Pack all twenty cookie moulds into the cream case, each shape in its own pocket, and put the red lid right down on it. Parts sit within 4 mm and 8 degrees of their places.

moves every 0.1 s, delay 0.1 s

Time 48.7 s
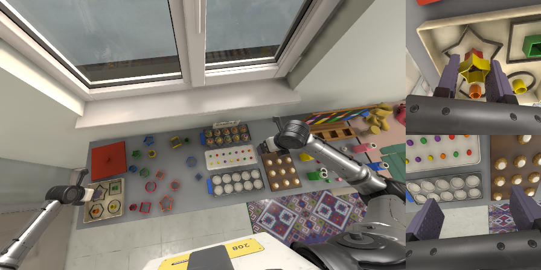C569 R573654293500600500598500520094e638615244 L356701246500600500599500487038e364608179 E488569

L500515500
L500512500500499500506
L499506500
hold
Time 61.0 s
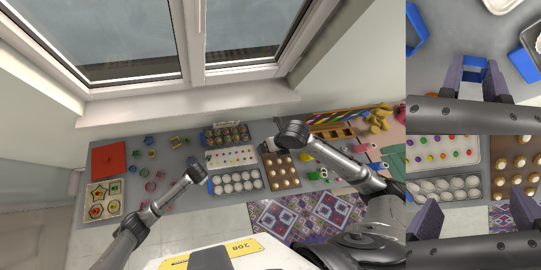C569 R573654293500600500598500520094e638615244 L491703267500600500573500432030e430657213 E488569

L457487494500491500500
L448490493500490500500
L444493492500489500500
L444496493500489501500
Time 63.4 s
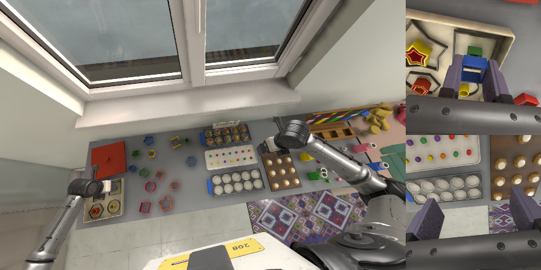C569 R573654293500600500598500520094e638615244 L377699252500600500598500518030e375624175 E488569

hold
hold
hold
L501500500
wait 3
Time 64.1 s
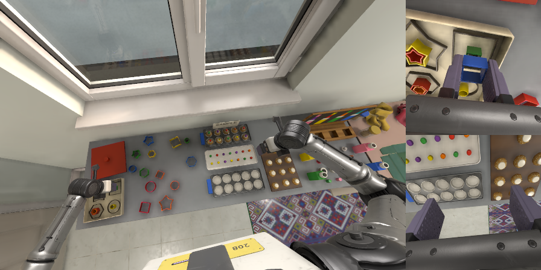C569 R573654293500600500598500520094e638615244 L377699252500600500598500518030e375624175 E488569

L500504500
L500509501500499500500
L500514501
L500516500
L500515499
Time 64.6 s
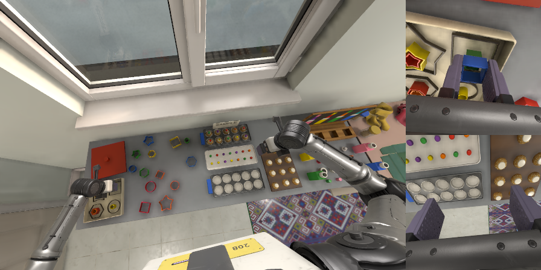C569 R573654293500600500598500520094e638615244 L377701253500600500598500519030e377626176 E488569

L500511500500500500506
L500506500
hold
hold
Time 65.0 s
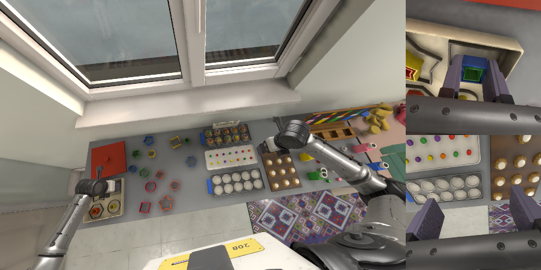C569 R573654293500600500598500520094e638615244 L377706253500600500598500519031e378628177 E488569

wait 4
L499500500
hold
hold
hold
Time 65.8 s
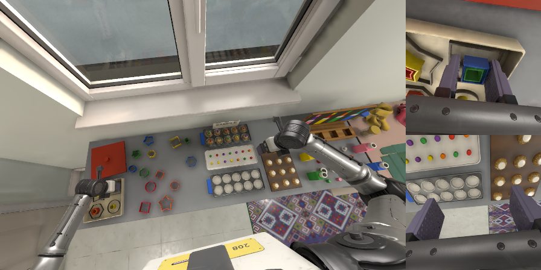C569 R573654293500600500598500520094e638615244 L377707252500600500598500519036e378629177 E488569

L500490501
L503480502500500500505
L513478510
L526483519
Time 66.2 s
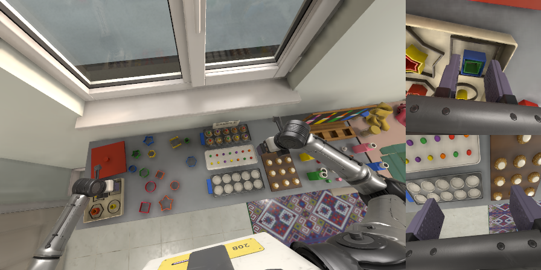C569 R573654293500600500598500520094e638615244 L377701253499600500598500519036e377627177 E488569

L539489528501499500500
L545492532501498500500
L546495533501498500500
L546496533501499500500
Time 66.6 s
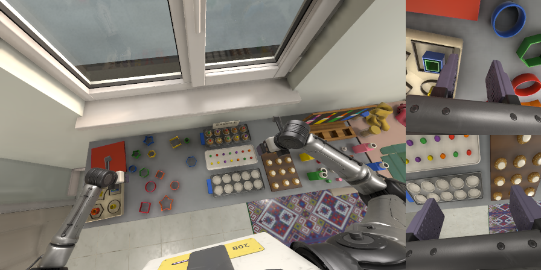C569 R573654293500600500598500520094e638615244 L393697264499600501598500521041e381633183 E488569

L546498533502499500500
L547499534502498500500
L547500534502498500500
L547500534501498500500
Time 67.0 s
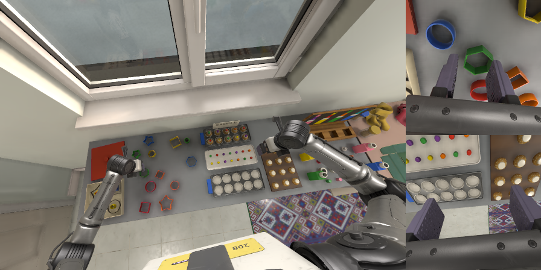C569 R573654293500600500598500520094e638615244 L412696278499600503597500523041e391642196 E488569

L546500533501498500500
L546501533502498500500
L546501533502498501500
L546502533502498501500
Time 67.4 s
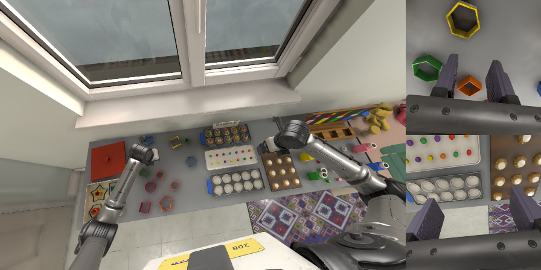C569 R573654293500600500598500520094e638615244 L429696291499600505597500526041e405649210 E488569

L546502534502498500500
L546502533
L546503533502499500500
L546504533502498500500
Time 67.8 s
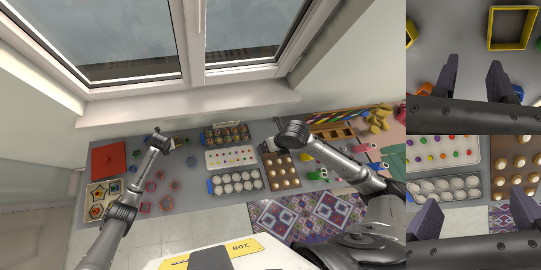C569 R573654293500600500598500520094e638615244 L451697306498600507596500528041e420651225 E488569

L545504532
L542504530501499501500
L532504523501499501500
L521503515501499500500
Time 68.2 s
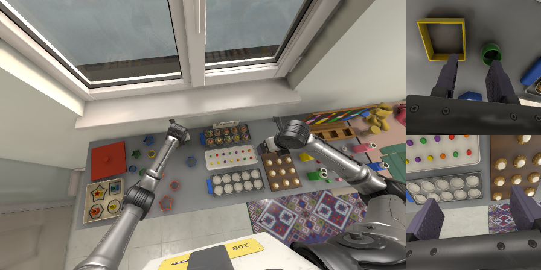C569 R573653293500600500598500520094e638615244 L469699319497600509595501530041e436649239 E488569

L509502506
L503501502
L500500500
hold
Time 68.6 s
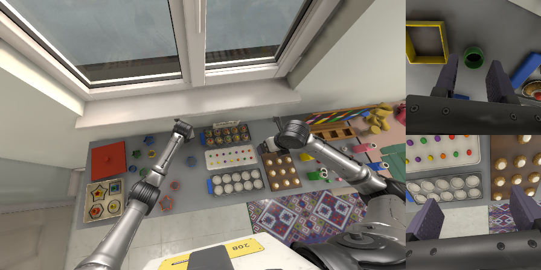C569 R573654293500600500598500520094e638615244 L473700322497600509595500531041e441647243 E488569

L500501500
L500507500
L501512500
L501515500
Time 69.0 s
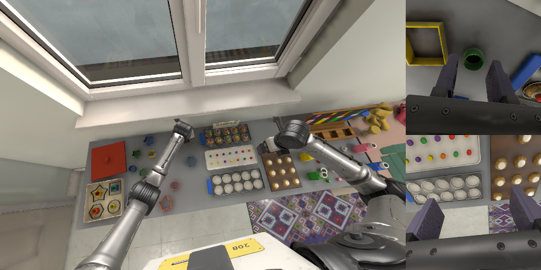C569 R573654293500600500598500520094e638615244 L473702322497600509595500531041e441647243 E488569

L500515500501500500487
L500510500
L500505500500500500500
hold
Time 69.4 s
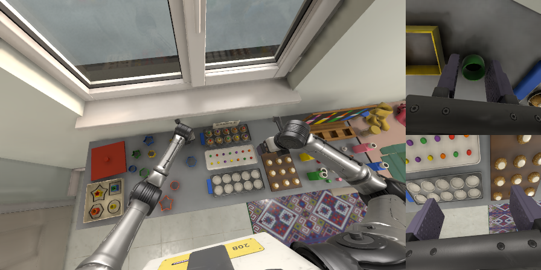C569 R573654293500600500598500520094e638615244 L473707322497599510595500531034e443647243 E488569

hold
hold
L499500499500500500497
hold
hold
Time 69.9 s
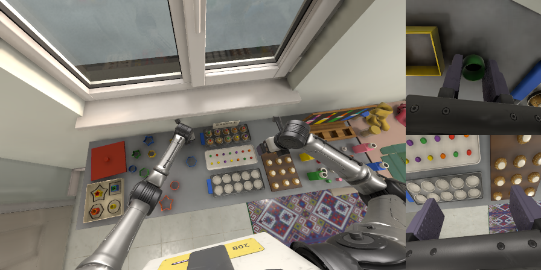C569 R573654293500600500598500520094e638615244 L473707322497599510595500531031e443647243 E488569

hold
hold
hold
L501501500
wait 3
L500490499
L499480498
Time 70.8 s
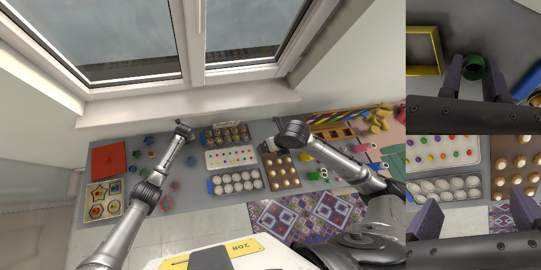C569 R573654293500600500598500520094e638615244 L473707322497599510595500531031e443647243 E488569

L490478491
L480482480
L468488468
L462491462
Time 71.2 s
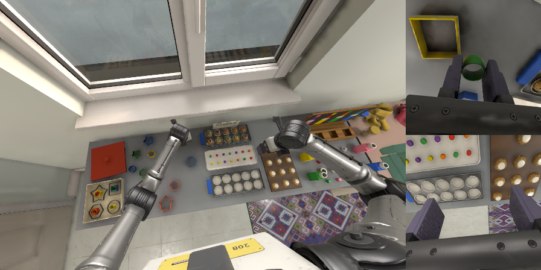C568 R573653293500600500598500520094e638615244 L468698316497599510595500531031e437649238 E488569

L458494459
L458495459e460504459
L459497459
L458498459
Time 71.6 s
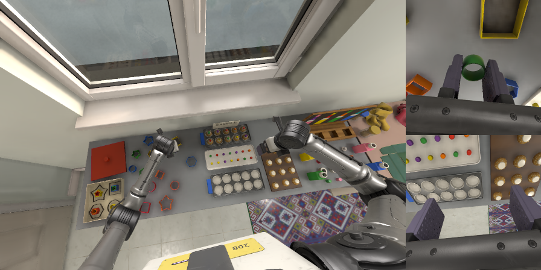C569 R573654293500600500598500520094e638615244 L453696302497599510595500531031e422653222 E488569

L459500458
L459500459
L459500459
L458499460
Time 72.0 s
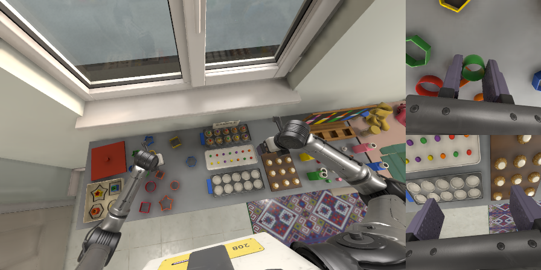C569 R573654293500600500598500520094e638615244 L434695283497599510595500531031e408651204 E488569

L458500459
L459501459
L459502459
L459502459
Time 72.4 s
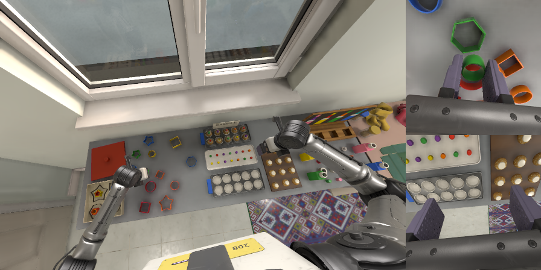C569 R573654293500600500598500520094e638615244 L419695268497599510595500531031e394644186 E488569

L459502460
L459502460
L459502460
L459503459
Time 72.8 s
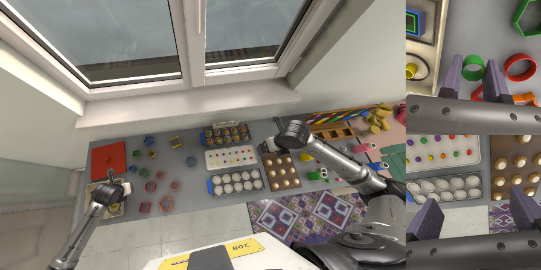C569 R573654293500600500598500520094e638615244 L400696249497599510595500531031e383631169 E488569

L460504460
L463505462
L471504471
L481503481
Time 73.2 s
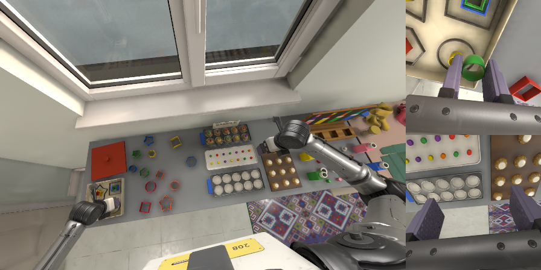C569 R573654293500600500598500520094e638615244 L385697235497599510595500531031e376615158 E488569

L491502492
L497501497
hold
L500500500
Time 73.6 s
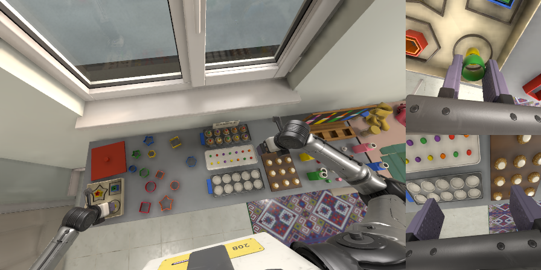C569 R573654293500600500598500520094e638615244 L380698229497599510595500531031e374610155 E488569

L501501500
L501504500
L500509500
L500513500
L500516500
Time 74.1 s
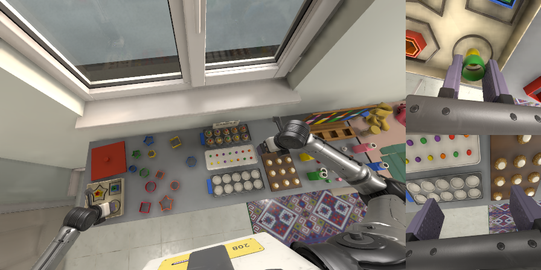C569 R573654293500600500598500520094e638615244 L380700229497599510595500531031e375611155 E488569

L500515500
L500512500500500500506
hold
hold
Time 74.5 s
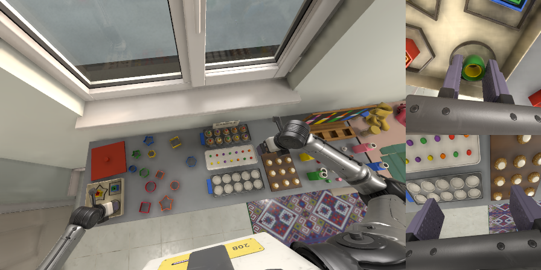C569 R573654293500600500598500520094e638615244 L380706229497599510595500531031e377616156 E488569

hold
hold
hold
L500490500
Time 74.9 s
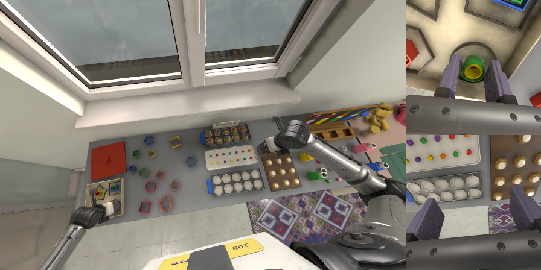C569 R573654293500600500598500520094e638615244 L380706229497599510595500531037e377616156 E488569

L501480504500500500524
L503477517499499500500
L508481532499497499500
L512487547499496499500
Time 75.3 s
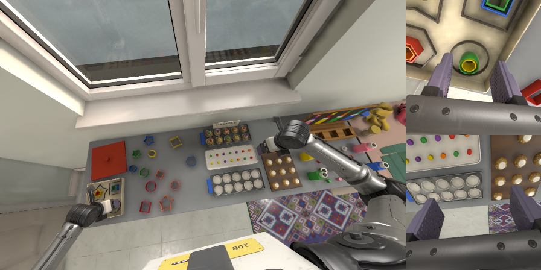C569 R573654293500600500598500520094e638615244 L381699234497600509595500532059e375613157 E488569

L514493554498496499500
L513498557498495499500
L514499557498495499500
L514501557498495499500
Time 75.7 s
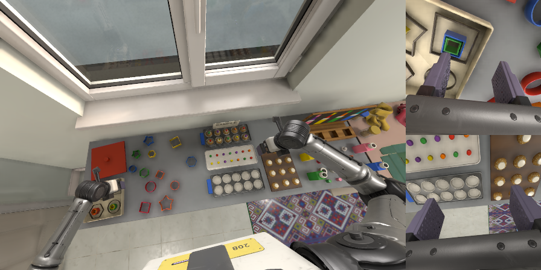C569 R573654293500600500598500520094e638615244 L386696256498600507592499538061e377625172 E488569

L514502557498495499500
L513504557498495499500
L514505556498495499500
L514506555498496500500
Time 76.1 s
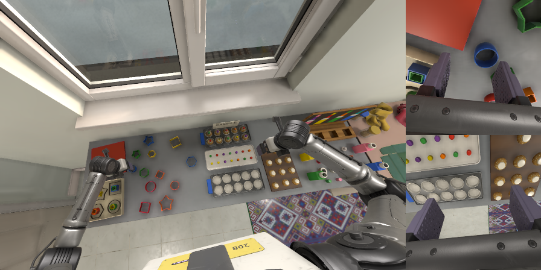C569 R573654293500600500598500520094e638615244 L392697279499600503589499545061e385637194 E488569

L513507551498496500500
L509506540499496499500
L506505526499497499500
L503503511
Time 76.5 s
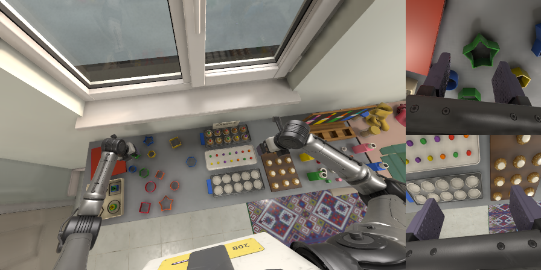C568 R573654293500600500598500520094e638615244 L396700298500600501587499550061e394642216 E488569

hold
hold
hold
L499506500
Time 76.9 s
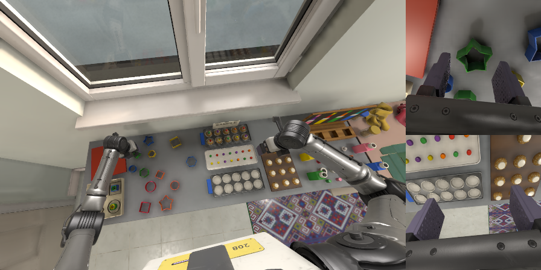C569 R573654293500600500598500520094e638615244 L397701300500600500586500550061e396642219 E488569

L500513499
L501517499
L500516500500501500487
L499510500
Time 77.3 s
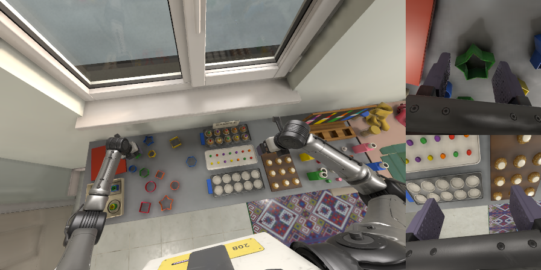C569 R573654293500600500598500520094e638615244 L397705300500600500586500550061e397643220 E488569

L500504500
hold
hold
L500500500
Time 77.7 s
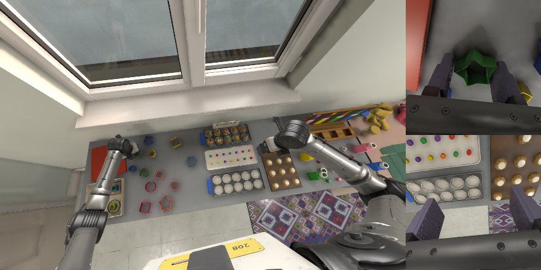C569 R573654293500600500598500520094e638615244 L397708300500600500587500550050e398643220 E488569

hold
hold
L500500500500500500497
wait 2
L500489500
L498479498
L491475490500504500500
